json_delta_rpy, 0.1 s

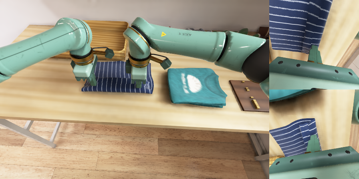R 514 3 825, -1 0 -100, -100 1 1, 0. L 516 185 824, -1 0 -100, -100 0 1, 0. Base. Head 3 54. Camera 195 4 1237, 58 3 -81, 5 -100 0

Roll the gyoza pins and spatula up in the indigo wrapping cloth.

{"right": {"position": {"x": 1.3, "y": 0.2, "z": 0.9}}, "left": {"position": {"x": 2.1, "y": -0.8, "z": 0.7}}}
